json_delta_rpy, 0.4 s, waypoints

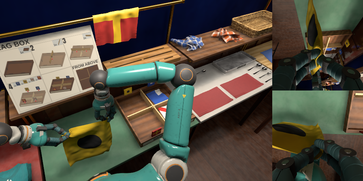R 371 -124 1143, 0 2 -100, 8 -100 -2, 0, tips 0 -5 146, 12 2 147, -12 7 147. L 375 60 1144, 11 -67 -73, 99 -1 16, 0, tips 0 5 146, 12 -2 146, -12 -5 148. Base. Camera -92 -13 1795, 61 -35 -71, -48 -88 2

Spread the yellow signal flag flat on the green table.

{"right": {"position": {"x": -0.8, "y": 0.0, "z": 0.4}, "thumb": {"thumb_x": 0.0, "thumb_y": 11.1, "thumb_z": -5.2}, "index": {"index_x": 0.0, "index_y": -8.3, "index_z": -3.9}, "middle": {"middle_x": 0.0, "middle_y": -8.3, "middle_z": -3.4}}, "left": {"position": {"x": -0.8, "y": 0.0, "z": 0.4}, "rotation": {"roll": 0.0, "pitch": -0.1, "yaw": 0.0}, "thumb": {"thumb_x": 0.0, "thumb_y": -13.0, "thumb_z": -5.2}, "index": {"index_x": 0.0, "index_y": 8.1, "index_z": -3.9}, "middle": {"middle_x": 0.0, "middle_y": 12.2, "middle_z": -5.9}}, "base": {"forward": -5.9, "left": -46.3, "turn_left": -0.2}}
